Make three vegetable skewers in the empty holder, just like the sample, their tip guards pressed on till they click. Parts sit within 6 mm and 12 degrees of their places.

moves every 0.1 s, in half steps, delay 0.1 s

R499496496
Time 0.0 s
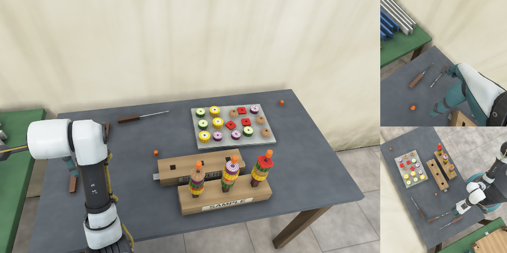C550 R426640346500600500466500594096t515488623i521606624m504606625r487607622l472604602e459655284

Rm500498500
Ri498500500m500481499r500489501l500498501
Ri496500500m500456485r500458494l502476507
Ri495500500m502445462r502437467l506446496
Rm502460456r503450448l507439468
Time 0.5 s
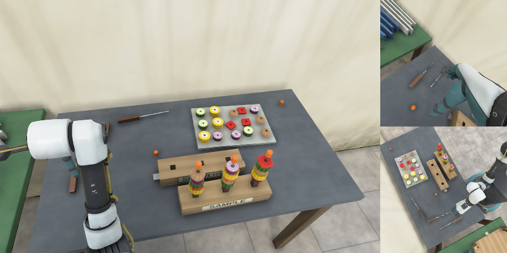C550 R426640346500600500466500594092t515488623i519605624m504583622r487589622l472597606e459655284

Ri498500500l505462455
Rl501489465
R499498498m500499494l500500486
Rm500500495r500501495l501500495
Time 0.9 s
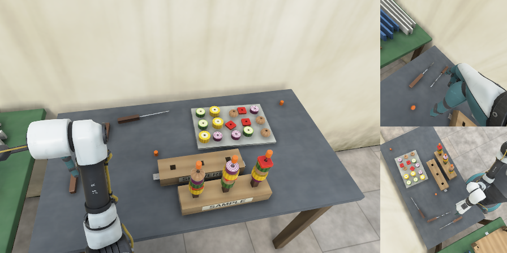C550 R426640346500600500466500594072t515488623i516605624m506543579r490539571l479538566e459655284

Rl501501497 B499499505
Rr500500498l501500498 B498498516
Rr500500499l500501499 B497495532
B495493548
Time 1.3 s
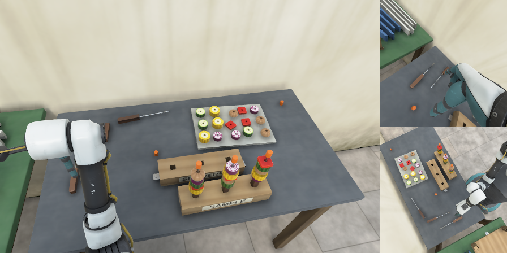C550 R424640345500600500464500593072t515488623i515605624m506544574r490540567l479538560e459655284

B494491560
B493489568
B493489570
B492489571
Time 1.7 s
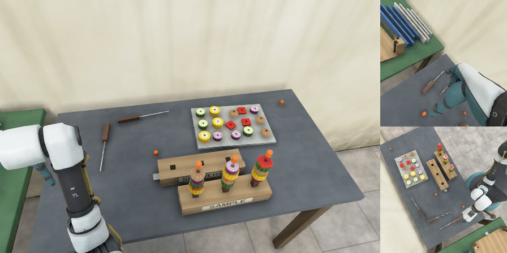C550 R409640338500600500450500586072t515488623i515606624m506543574r490540566l479539560e453655283

B493490567
B494491557
B495493547
B497495531
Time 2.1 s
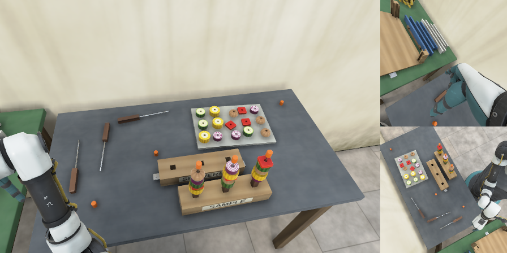C550 R392640325500600500434500575072t515488623i515606624m506543574r490540566l479539560e446655280

B499498515
hold
hold
hold
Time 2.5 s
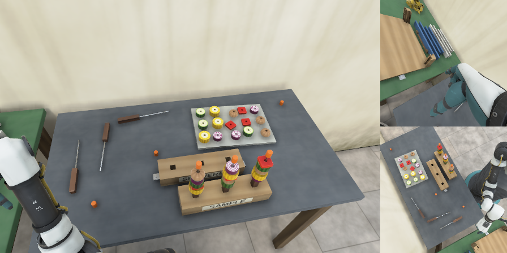C550 R388640321500600500429500571072t515488623i515606624m506543574r490540566l479539560e444655279

hold
hold
hold
hold
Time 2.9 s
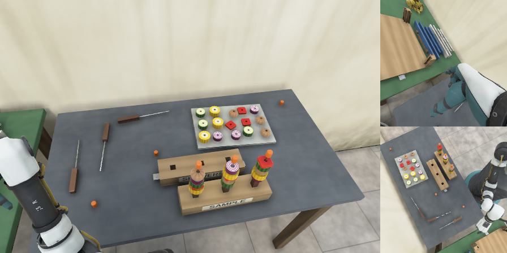C550 R388640321500600500429500571072t515488623i515606624m506543574r490540566l479539560e444655279

R506506505505498496500t500503501i500497501
R513516515512496490500t500512501i500489501
R522528529518492484500i500489501
R527536540523490480500t500512500i500487500
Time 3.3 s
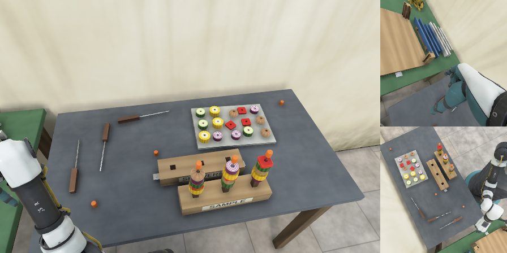C550 R390642324505600505428500569060t515495625i515597625m506543574r490540566l479539560e445656279

R531544547526488477500t500511500i500487500
R534546548528486475500t500513500i500487500
R533538544528486475500t500513500i500487500
R532530540528486475500t500511500i500488500
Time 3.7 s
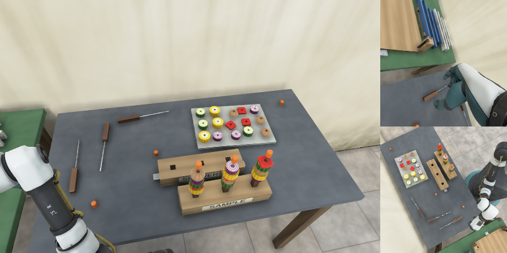C550 R396650333518596521423500564041t515508624i515583625m506543574r490540566l479539560e452661279

R532526540527484473500t500510500i500489500
R532526540527484473500t500509500i500496500
R529522539527484473500t500499500
R526516536525484473500t500502499i500494499m500500499r500500499l500500499
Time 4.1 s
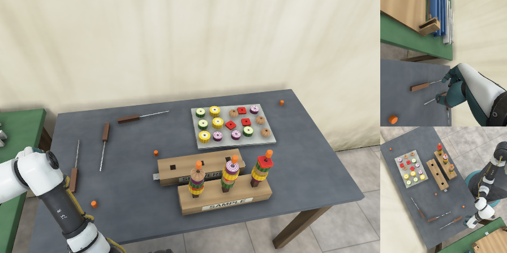C550 R404657344534583544416506554020t515522624i516571625m506543574r490540566l479539560e458664278

R523510535525484473500t500503500i499498500m501500500
R523508535525484473500t500504500i500498500
R521504533527484473500i500501500m500500501
R516502533525484473500t500503500i500496500
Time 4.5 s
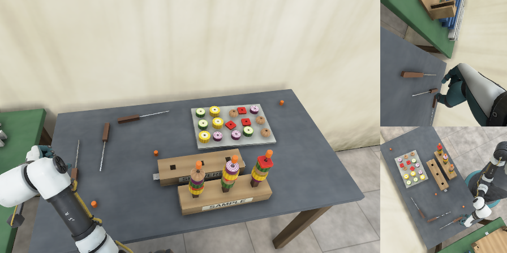C550 R410659353542567561412514546017t515524624i515569625m507543574r490540566l479539559e463667277

R514498531525484471500t499500500i499500500r500500501
R512496532525484471500t500505499i500496499m500500499r500500499
R510494531525484473500t500499500i500502500m500501500r500500501
R505490530525482473500
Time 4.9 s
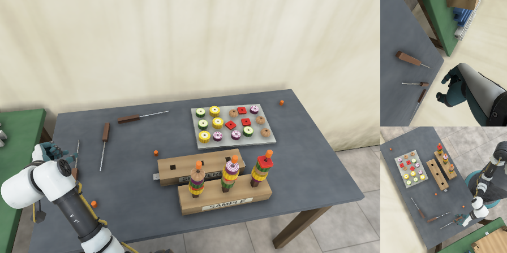C550 R413659360546546576411525539013t515527624i515566625m506543574r490540565l479539559e467668276

R501484529525482473500m500500501r500500501
R498484528525484473500
R496482526526484475500
R493480525526482475500
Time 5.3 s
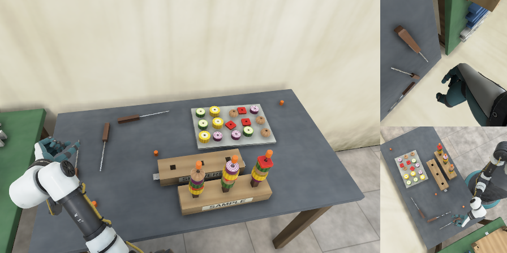C550 R413656367543523588413535533017t515525624i515569625m506544575r490540566l479539559e470669277

R489476524528482475500
R484474524528484475500
R480472523528484475500
R478468524528484476500
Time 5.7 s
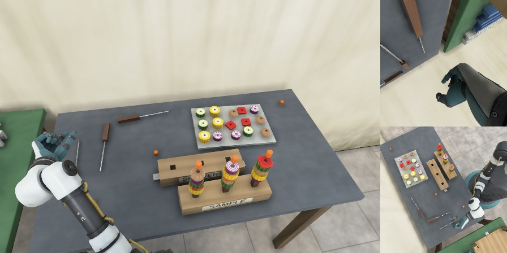C550 R410650373534498594416545531017t515525624i515569625m506543575r490540566l479539559e472670278

R476466522529484478500
R475466520531484478500
R472466517531484478500
R469464516531484480500
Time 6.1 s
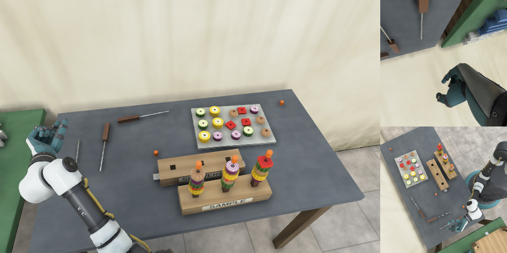C550 R404643378521474594421552532017t515525624i515569625m506543575r490540566l479539559e472669281

R465462515531484480500
R464462513532484482500
R466464513534484481500
R466464511534484483500
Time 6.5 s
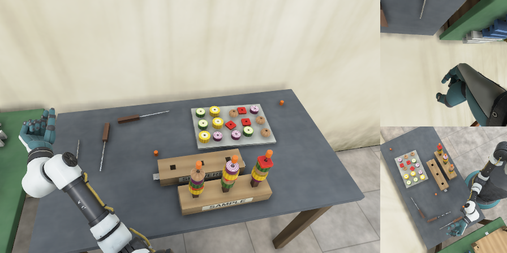C550 R396635382505452587425556535017t515525624i515569625m506543575r490540566l479539559e471668285

R467466508534486483500
R469466508535486485500
R470470505535486485500
R472474505535486485500
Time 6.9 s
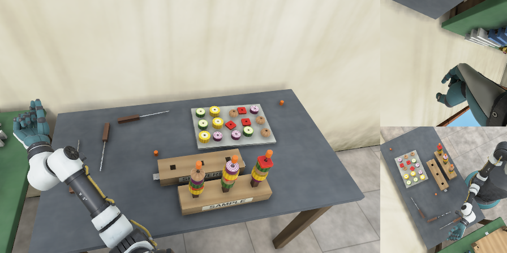C550 R389628384490432573428555542017t515525624i515569625m506543575r490540566l479539559e471666289

R476478503535488485500
R479482500535488485500
R483486499537488484500
R487490498537488484500
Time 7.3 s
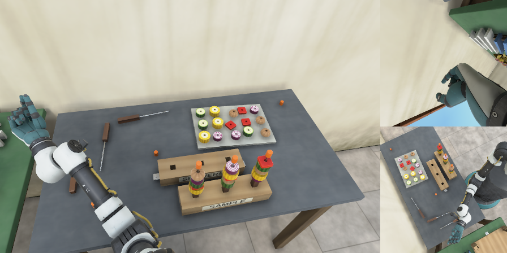C550 R384624384476418552429552549017t515525624i515569625m506543575r490540566l479539559e472664295

R488498495534490483500
R492502494536490482500
R496508493536490482500
R501510491536490482500
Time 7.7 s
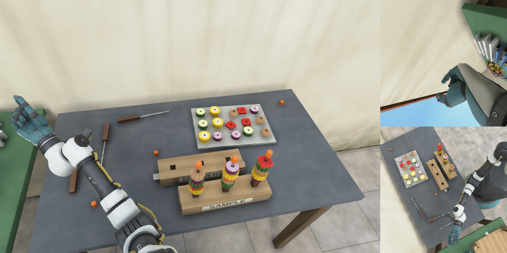C550 R381624383464412531431547555017t515525624i515569625m506543575r490540566l479539559e474662299

R503514489534490483500
R504516486534490483500
R505520484534490483500
R507522483536490482500
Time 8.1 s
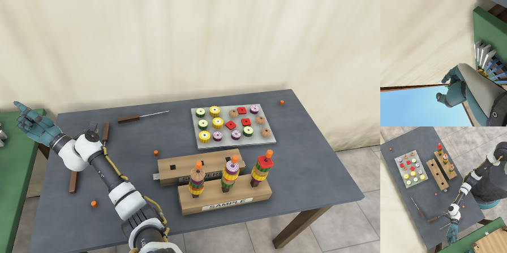C550 R381628380452412506433541561017t515525624i515569625m506543575r490540566l479539559e477660304

R509524482534490483500
R511524482534490483500
R510524480533490484500
R511522482531490486500
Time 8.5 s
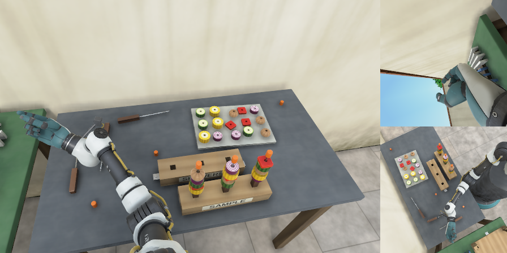C550 R383634376441422479433533566017t515525624i515569625m506543575r490540566l479539559e480658307

R508518485524492488500
R505510490515494493500
R502502493507498496500
hold
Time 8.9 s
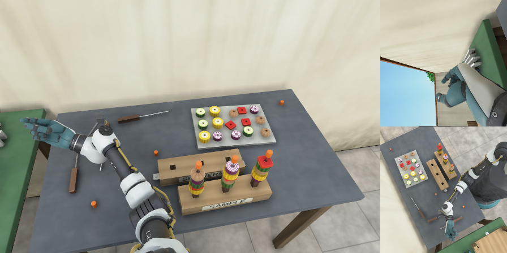C550 R384639373437431465431528567017t515525624i515569625m506543575r490540566l479539559e482656310

R501496496502500499500
hold
hold
R501494497506498498500
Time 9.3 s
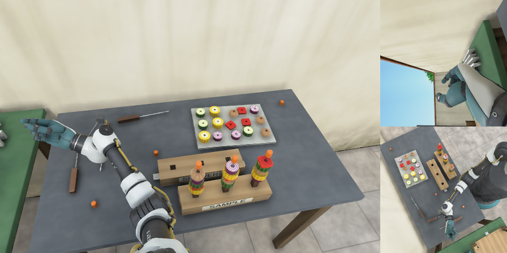C550 R384639373437431464432528568017t515525624i515569625m506543575r490540566l479539559e482656310

R505494496512496498500
R509492495522492495500
R511494495527488494500
R511494496533488492500
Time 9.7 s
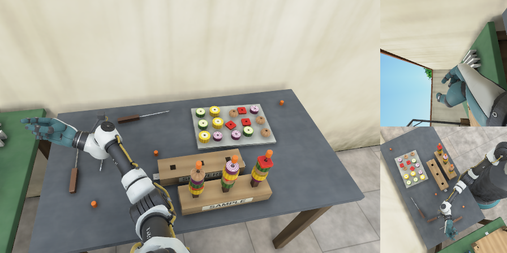C550 R385639372437436457430523568017t515525624i515569625m506543575r490540566l479539559e482655312

R511498496536488493500
R511498496536486493500
R513500494536486493500
R513500494537486491500
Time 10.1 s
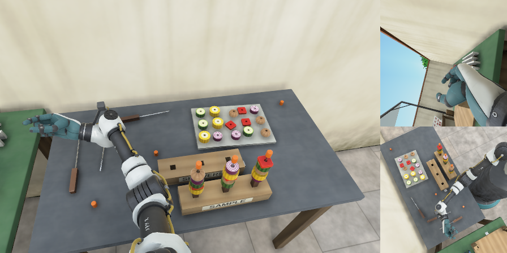C550 R388639371439454435424510564017t515525624i515569625m506543575r490540566l479539559e480648318

R513500494537486491500
R511500495536486493500
R510502493536486493500
R512504490537486492500
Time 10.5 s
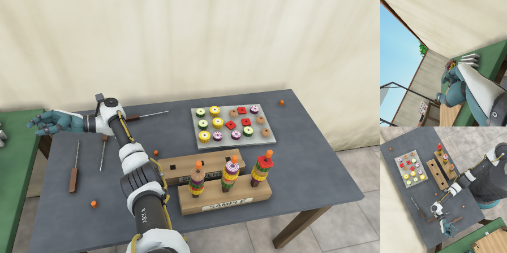C550 R390642370444476421418499558017t515525624i515569625m506543575r490540566l479539559e476640324

R512504490537486491500
R512506492535486491500
R512506490536486493500
R511508488537488492500
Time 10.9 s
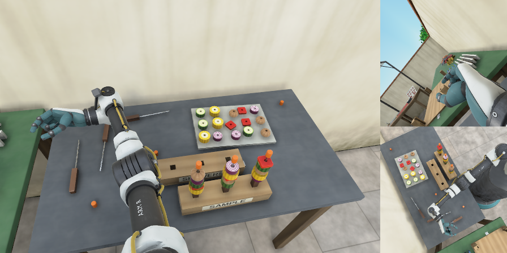C550 R393644369452500413413491548017t515525624i515569625m506543575r490540566l479539559e472632328

R511508488537488492500
R512508490537486491500
R511508488535486491500
R510512486535486491500
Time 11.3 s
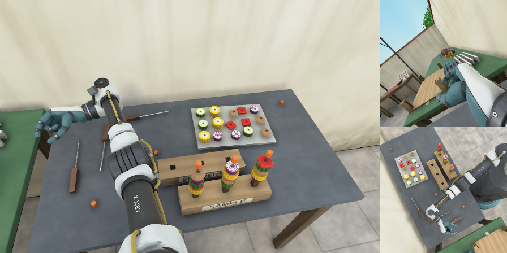C550 R395648368461526412408485536017t515525624i515569625m506543575r490540566l479539559e469626330

R512514486536486493500
R512512486537486492500
R512516486537486492500
R510518486536488493500
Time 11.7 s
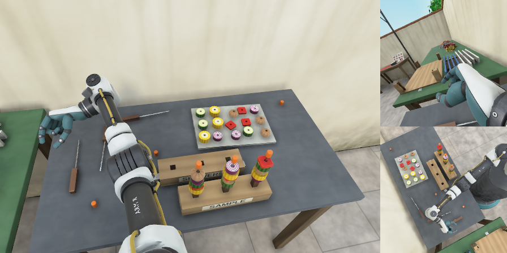C550 R398653366471550418404483523017t515525624i515569625m506543575r490540566l479539559e469628329

R510520486535488491500
R510520486535486491500
R510520486535486491500
R510524486536486493500
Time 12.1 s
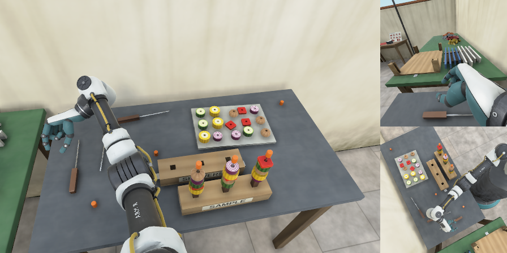C550 R400658365482570431402484510017t515525624i515569625m506543575r490540566l479539559e469633327

R512528486536486493500
R512528486536486493500
R510530486535486491500
R510536484535486491500
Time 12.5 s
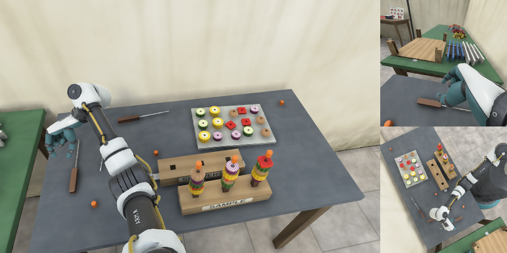C550 R403666363492586450401489497017t515525624i515569625m506543575r490540566l479539559e470639323

R510540484535488491500
R510546486534488494500
R509546489530488495500
R507544489522492495500
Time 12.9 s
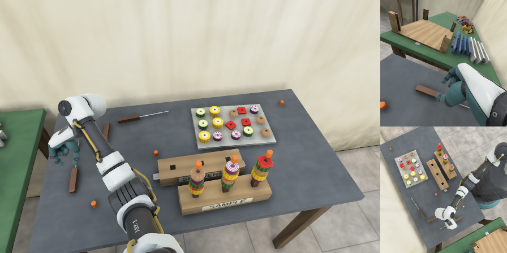C550 R406675362501596472401497486017t515525624i515569625m506543575r490540566l479539559e469647316

R502534493511496496500
R501518497
R499506498
hold
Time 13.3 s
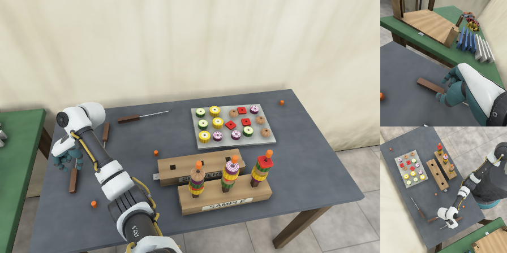C550 R406682361504598479401500483017t515525624i515569625m506543575r490540566l479539559e469650312

hold
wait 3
R501492496
R500492494
hold
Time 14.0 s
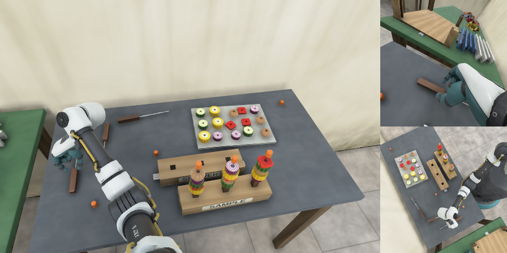C550 R406682361504598479401500483017t515525624i515569625m506543575r490540566l479539559e469650312

hold
hold
R498508501
R498518501500498500500
R498524501
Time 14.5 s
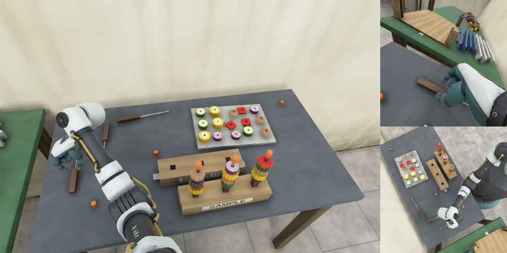C550 R406682361504598479401500483017t515525624i515569625m506543575r490540566l479539559e469650312

R498522501t500505500i500496500
R499518498
R499514498t500505500i500496500
Rt500504500i500496500
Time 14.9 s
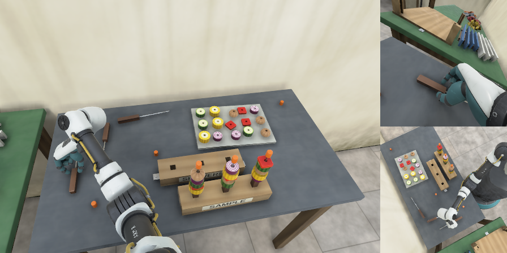C550 R406687362504598479402500482012t515528624i515566625m506543574r490540566l479539559e468650312

Rt500504500i500496500
Rt500504500i500496500
R501496496t500502500
Rt501510497i502489497m500500499r500500499
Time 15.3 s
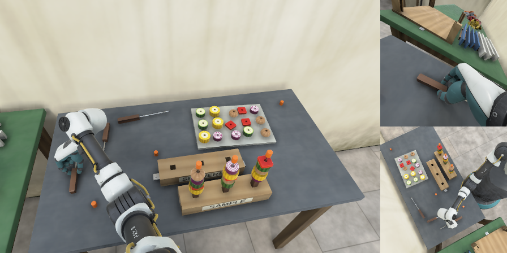C550 R406689362504598479402500482007t515532625i515563626m506543574r490540566l479539559e468651312

Rt502521492i504479492m500500497r500500497l500500498
Rt503530487i505471486l501500497
R503488497502500499500t503528487m500500497r500500497
R510472497504502499500t504529487i504470485m500500497r500500497l501501497
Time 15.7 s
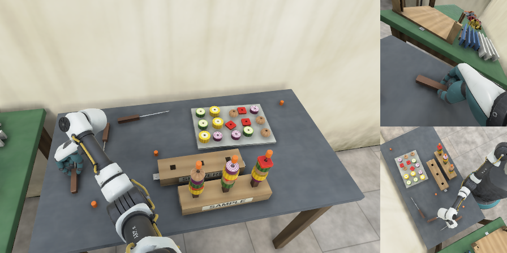C550 R406689362504598479402500482003t515534624i517561625m506543572r490540564l479539557e468651311

R525460499509508495500i504470486m500500497r500500497
R541456498517514488500m500500497r500500497l500500498
R558456497522518485500m500500497r500500497l500500498
R564460497524520482500
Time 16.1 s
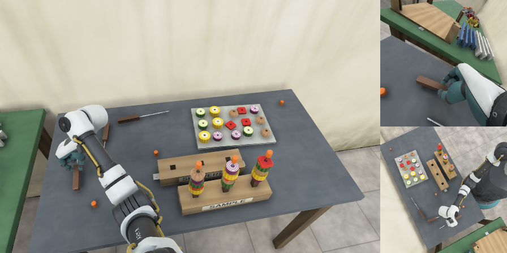C550 R409684362506598484401503486003t514534624i516561625m506544569r491540561l479540555e473654310

R566464498524522482500m500500497r500501497l500501498
R566468498526522481500
R566470498526522481500
R566472498526522481500t505529488m500501498r499501499l500501499
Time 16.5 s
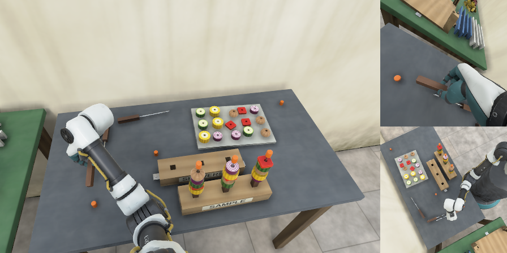C550 R425675362518598501402518505003t514534624i516561625m507544565r491541557l479540552e481659306

R566472498526522481500
R566474498526522481500
R566474498526522481500t505529487r500502499
R566476498526522481500
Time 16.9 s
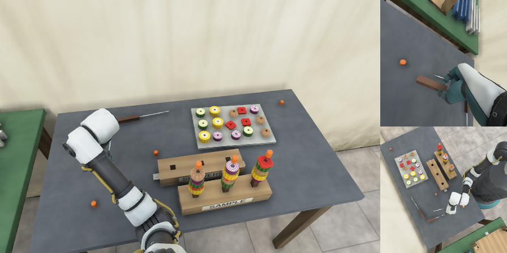C550 R437671363530595514406526522004t515534624i516561625m507545563r490541556l478541551e486663302

R566478498526522481500
R567478500525522480500
R567478500527522479500
R565480501528522481500
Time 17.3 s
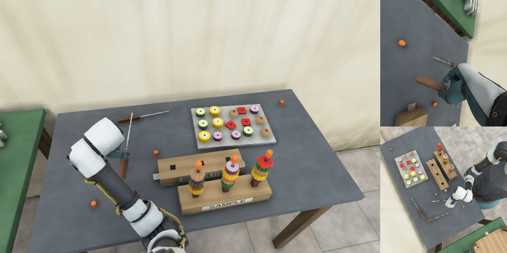C550 R452666363544586524415532542004t515534624i516561625m507545563r490543556l478541551e491666297

R566482498526522481500
R567480500526522481500
R567480500526524481500
R565482501526522481500
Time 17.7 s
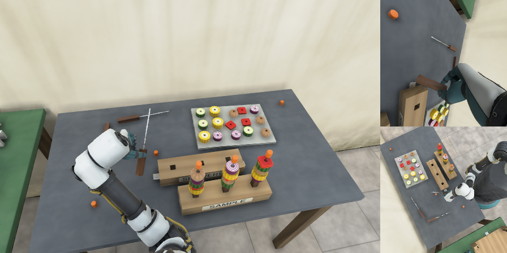C550 R468662364561573531429532563004t515534624i516561625m507545563r490543556l478541551e496668292

R565484501528522481500
R566484502528522481500
R568484502526524481500t506529487
R568486502526524481500
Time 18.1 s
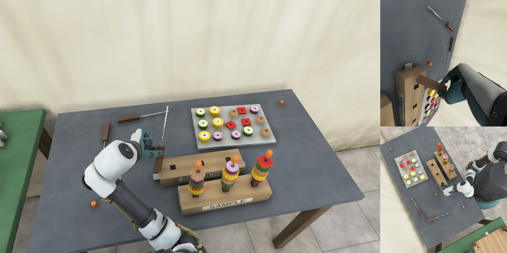C550 R483658364575558533444527579004t515534624i516561625m507545563r490543556l478541551e505669289

R566488502526522481500
R566488502528522481500
R568490502526522481500
R568492502526522481500
